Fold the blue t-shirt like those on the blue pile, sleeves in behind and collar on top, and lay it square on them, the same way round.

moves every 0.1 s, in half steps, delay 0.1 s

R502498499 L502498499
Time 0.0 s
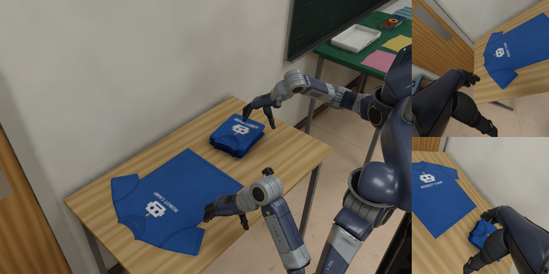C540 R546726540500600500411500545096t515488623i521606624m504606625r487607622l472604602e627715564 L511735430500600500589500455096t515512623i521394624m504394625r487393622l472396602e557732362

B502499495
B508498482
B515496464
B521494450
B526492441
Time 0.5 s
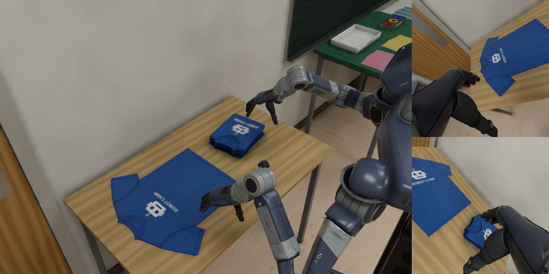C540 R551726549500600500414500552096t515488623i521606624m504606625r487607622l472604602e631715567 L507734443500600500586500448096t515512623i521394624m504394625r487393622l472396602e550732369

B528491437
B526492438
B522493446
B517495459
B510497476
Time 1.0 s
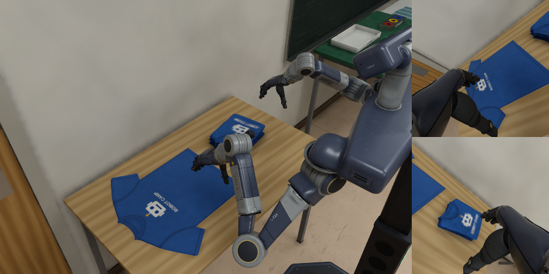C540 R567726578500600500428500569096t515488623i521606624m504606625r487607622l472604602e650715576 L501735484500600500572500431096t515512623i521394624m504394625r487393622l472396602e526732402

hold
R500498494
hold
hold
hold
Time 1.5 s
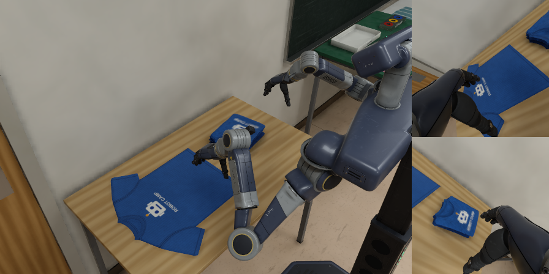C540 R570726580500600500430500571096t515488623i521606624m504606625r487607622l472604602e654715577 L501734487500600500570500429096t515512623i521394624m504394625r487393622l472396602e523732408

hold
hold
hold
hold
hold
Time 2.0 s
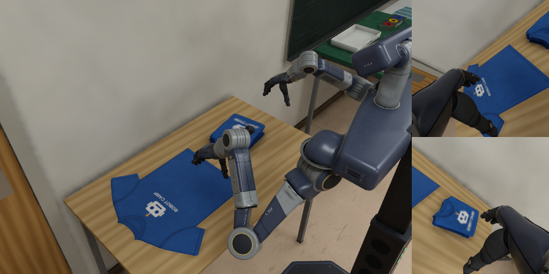C540 R569726581500600500430500571096t515488623i521606624m504606625r487607622l472604602e654715577 L501735488500600500570500429096t515512623i521394624m504394625r487393622l472396602e523732408

B500502500
B501508500
B501518500
B502530500
B503540499
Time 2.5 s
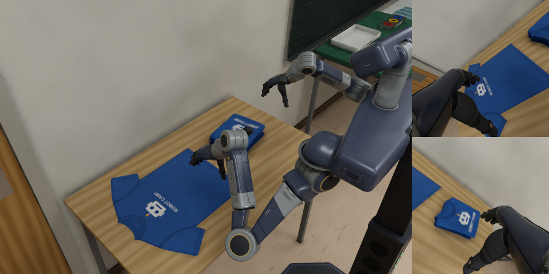C540 R568726579500600499430500571096t515488623i521606624m504606625r487607622l472604602e651715575 L499734486500600500570500429096t515512623i521394624m504394625r487393622l472396602e520732406

B504548499
B504554500
B504558500
B504561499
B505562499
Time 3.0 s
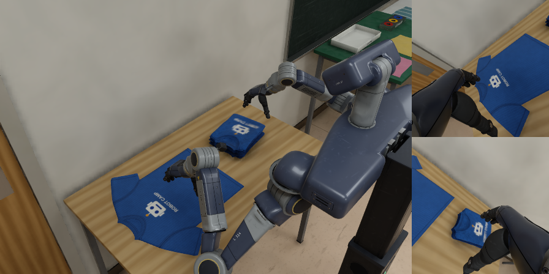C540 R544726559500600500430500571096t515488623i521606624m504606625r487607622l472604602e631715557 L475735466500600500570500429096t515512623i521394624m504394625r487393622l472396602e499732388

B505560500
B504557500
B504552499
B504544499
B503535500
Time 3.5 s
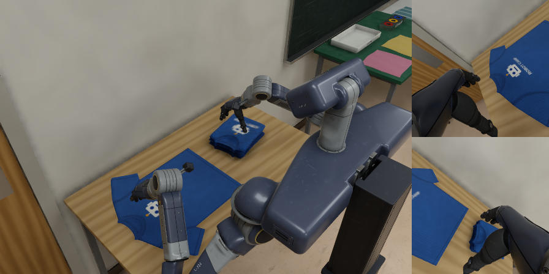C540 R521726540500600500430500572096t515488623i521606624m504606625r487607622l472604602e606715536 L452735447500600500570500429096t515512623i521394624m504394625r487393622l472396602e474732368

B501526500
B501516500
hold
hold
hold
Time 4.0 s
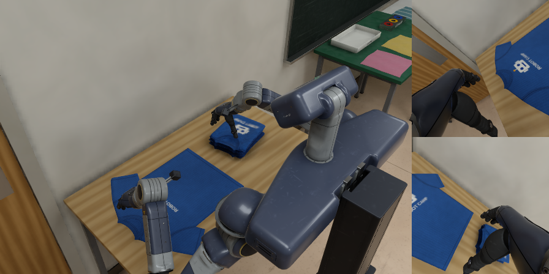C540 R512726532500600500430500572096t515488623i521606624m504606625r487607622l472604602e597715528 L443735439500600500570500429096t515512623i521394624m504394625r487393622l472396602e464732360

hold
hold
R499514496t500501501i500499501m500498500r500498500l500499501 L498514501t500499500i500501500m500502500r500502500l500501501
R500530500t500510501i500490501m500490500r500490500l500493504 L498528509t500490501i500510501m500510500r500510500l500507504
R503542503t500512501i500487501m500488500r500488500l500492504 L500536515t500488501i500513501m500512500r500512500l500508504
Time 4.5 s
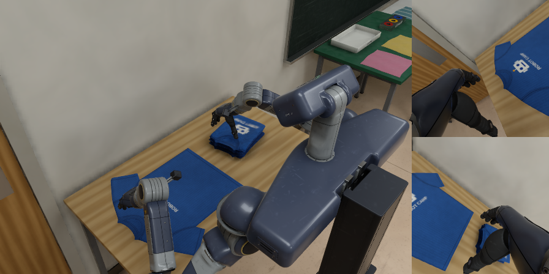C540 R512728532500600500430500572096t515488623i521605624m504606625r487606622l472604602e597716528 L443736440500600500570500429096t515512623i521395624m504394625r487394622l472396602e465733360

R505548505t500515501i500487500m500488500r500488500l501492504 L501540518t500485501i500513501m500512500r500512500l501508504
R503552505t500513500i500488500m500488500r500488500l501492503 L499546519t500487500i500512500m500512500r500512500l501508503
R502556506t500512500i500488500m500488500r500488500l500492503e520528480 L499550519t500488500i500511500m500512500r500512500l500508503
R501562504t500505500i500495500m500489500r500489500l500491502e521530478 L497556521t500499500i500504500m500507500r500507500l500507502
R503566503t500505500i500495500m500495500r500495500l500493501e520534476 L498560523t500491500i500502500m500502500r500505500l500508501
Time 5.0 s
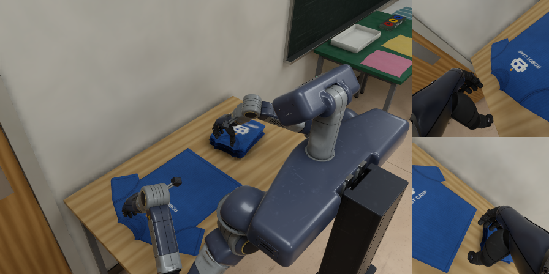C540 R513743534500600500430500572058t515510624i521582625m504584625r488584622l472590609e602724523 L442750446500600500570500429059t515490624i521417626m504416625r488415622l472410609e471739361

R503570505t500502500i500499500m500500499r500497500l500494500e517534472 L498562523t500498500i500503500m500503500r500503500l500503500
R504572507t500510499i500494499m500499499e517534471 L496562524t500497500i500504500m500504500r500503500l500504500
R502574506t500501500i500499500m500499500e517532471 L497564526t500494500i500504500r500502500
R502574506t500508499i500495500m500496500 L497566526t501483498i500509499m500505499l500502500
R503572505t500497501i500501501m500499501 L497566526t500497500i500502500m500502500e515512510
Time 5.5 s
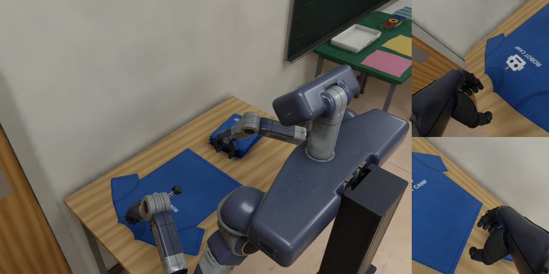C540 R513763536500600500430500571048t515516624i521578625m504580625r488580622l472582609e607733515 L441768453501600500570499428048t515484625i521421626m504420625r488420622l473418610e478745364

R503572505t500497500i500501500 L497564526t500506500i500498500m500499500e511510511
R502570506 L496562524m500498500e510512514
R502568506 L497560521m500499500e510512516
R501564504 L497556521e509508516
R503558503 L497552519e504506515
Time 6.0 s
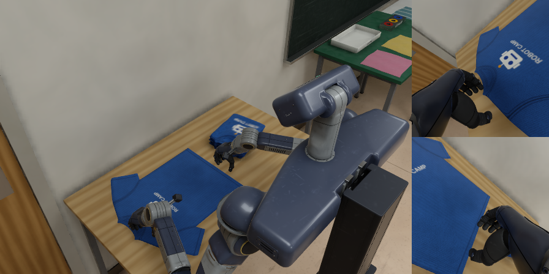C540 R513783538500600500430500571050t515514624i521579625m504580626r488580622l472582609e609740508 L439785460500600500570499428050t515486624i521421625m504421625r488420622l472418609e482749367

R503552503 L499548519e502506516
R501548504 L498542517e500504515
R501542504 L497536513
R502534501 L499530511
R502518499 L500516506
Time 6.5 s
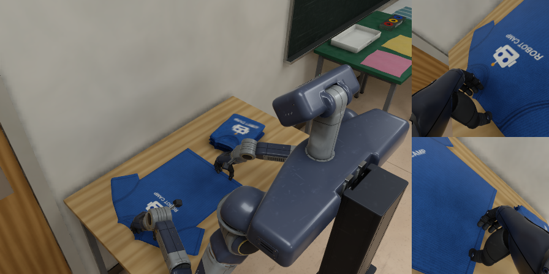C540 R513797539500600500430500571051t515514624i521579625m504580626r488580622l472582609e609744504 L438798465500600500570499428050t515486624i521421625m504421625r488420622l472418609e482750371

hold
R501500498
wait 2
L501500498500498500500
R502496499
hold
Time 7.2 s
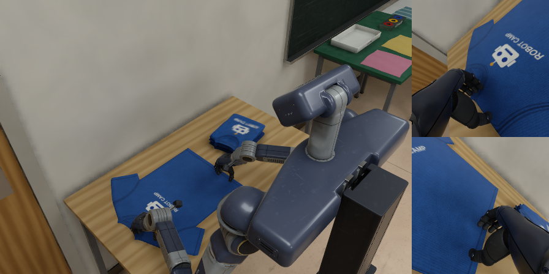C540 R513799539500600500430500571051t515514624i521579625m504580626r488580622l472582609e609745503 L438799466500600500570500429050t515486624i521421625m504421625r488420622l472418609e482750372

hold
hold
R501504498 L502502499
R501512498 L502506499
R501518498 L501508498
R502518499 L501506498
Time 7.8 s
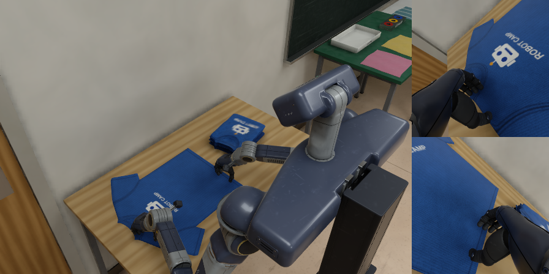C540 R513799539500600500430500571051t515514624i521579625m504580626r488580622l472582609e609745502 L439800466500600500571500429050t515486624i521421625m504421625r488420622l472418609e483750372

R502514499502498499500 L499504498
R501508498
R501504498500500500500 L502498499
L502498499
hold
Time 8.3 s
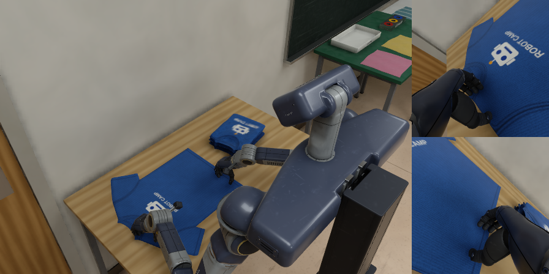C540 R513803539500600500430500571050t515514624i521579625m504580625r488580622l472582609e609746501 L438801466500600500571500429050t515486624i521421625m504421625r488420622l472418609e483751373

R501504498
L501500498
R501504498t500501501 L501502498
hold
Ri500501501
R502506499
R502506499i500501500 L500500500
hold
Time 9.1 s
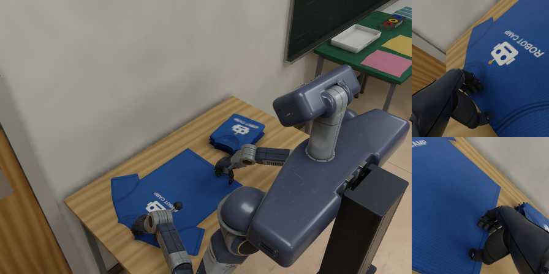C540 R513803539500600500430500571050t515514625i521579626m504579625r488580622l472582609e608746501 L439802466500600500571500429050t515486624i521421625m504421625r488420622l472418609e483751373

hold
Rt501501499
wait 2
L502502499
L502506499
R501506498i501501500 L502506499
L502504499
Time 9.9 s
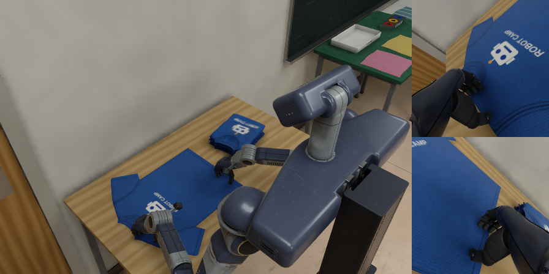C540 R513803539500600501430500571050t515514624i521579625m504579625r488580622l472582609e608746501 L438802466500600500571500429050t515486624i521421625m504421625r488420622l472418609e483751373

R501508498
L502502499
L499504498
Ri500502500
R501506498
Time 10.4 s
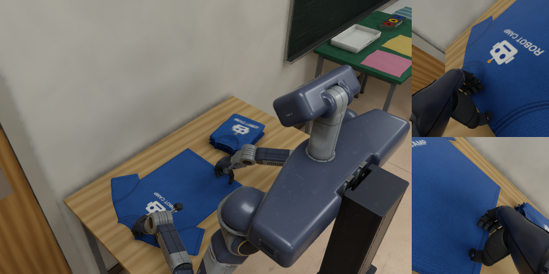C540 R513803539500600501430499571050t515514624i521579625m504579625r488580622l472582609e608746501 L439803466500600500571500429050t515486624i521421625m504421625r488420622l472418609e484751373

Rt500501501 L502502499
L502504499
R501508498
Lt499499500i500499500
R502508499i500500501
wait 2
Rt500505500i500495500m500495500r500495500l500496500 Lt500495500i500505500m500504500r500505500l500504500
R501506498i500494500
Ri500494500m500495500r500495500l500496500 Lt500495500m500505500r500505500l500504500
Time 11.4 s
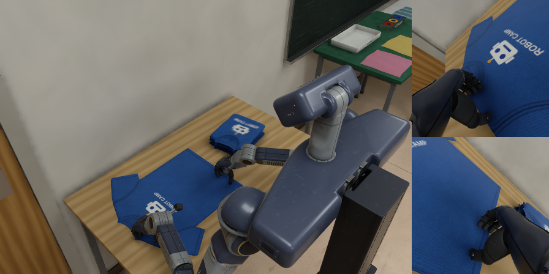C540 R513803539500600500430500571049t515514625i521579626m504578625r488579622l472581609e608746501 L438803466500600500571500429049t515485624i521421625m504421625r488421622l472419609e484751373

Rt501505499i500493499m500495500r500495500l500496500 L501502498t500496500i500505500m500504500r500505500l500504500
R504506499t501505499i500493499m500495500r500495500l500495500 Lt500496500i500505500m500504500r500505500l500504500
Rt500505500i500493500m500495500r500495500l500496500 Lt500496500i500505500m500504500r500505500l500504500
Rt500504500m500495500r500495500l500495500 Lt500496500i500505500m500504500r500505500l500504500
Rt500504500i500495500m500495500r500495500l500495500 Lt500495500i500505500m500504500r500505500l500505500
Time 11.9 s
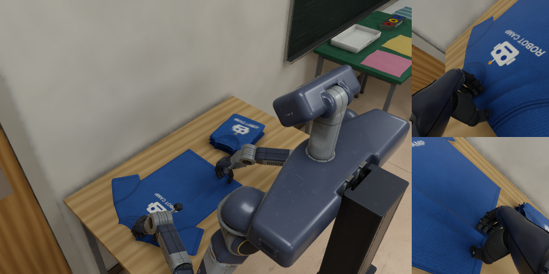C540 R513803539500600500430500571036t515520624i521570625m504571625r488571622l472574609e608746501 L438803466500600500571500429037t515480624i521428625m504428625r488429622l472425609e484751373

Rt500505500i500493500m500495500r500495500l500495500 Lt500495500i500505500m500504500r500505500l500505500
Rt500505500i500493500m500495500r500495500l500495500 Lt500495500i500505500m500504500r500505500l500505500
Rt500505500i500494500m500495500r500495500l500494500 L502504499t500495500i500506500m500504501r500505500l500505500
R503508497t500505500i500493499m500495500r500495500l500494500 Lt500495500i500506500m500504501r500505500l500506500
Rt500506500i500493499m500495500r500495500l501494500 Lt500495500i500506500m500505500r500505500l500506500
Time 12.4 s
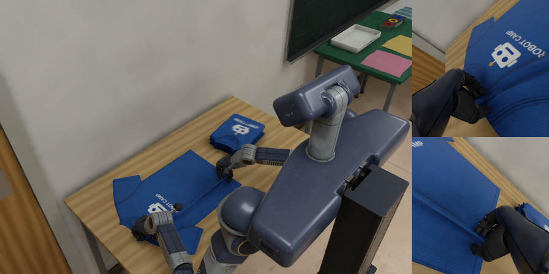C540 R513803539500600500430500571022t515525625i521562626m504562625r488562622l472565609e608746501 L438803466500600500571500429024t515473625i521435626m504434625r488438622l472434609e484751373

Rt500506500i500494500m500495500r500494500l501494500 L501504498t499495500i500506500m500506500r500505500l500506500
R502506499t500507500i500495500m500495500r500494500l500494500 Lt499494500i500507500m500506500r500505500l500506500
Rt500507500i500494500m500495500r500494500l500494500 Lt499494500i500507500m500505500r500505500l501506500
Rt500507499i500493499m500495500r500494500l500494500 Lt500494499i500507499m500506499r500506500l501506500
Rt500508499i500492498m500495500r500494500l500494500 Lt500493500i500508499m500506500r500506500l500506500
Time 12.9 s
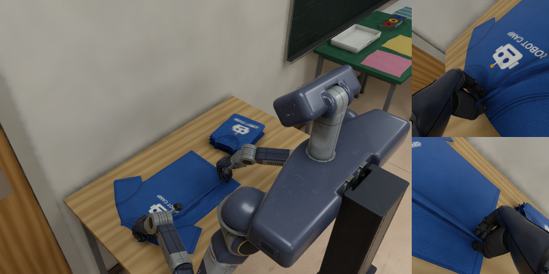C540 R513803539500600500430500571008t515531625i521555626m504555625r488553622l472556610e608746501 L438803466500600500571500429008t515466625i521443626m504442626r488445622l472443610e484751373

Rt500504499m500494500l500495500 Lt500493500i500507499m500505500r500506500l500506500
Rm500494499 Lt500496499i500503499m500506500
Rt501515496i499492497m500497498 Lt500498498m500507499
Rt503527490i498486494m501495496 Lt500488497i499507498m500503498
Rt504536484i497481491m501492495 L503504497t502476492i499513495m500504496
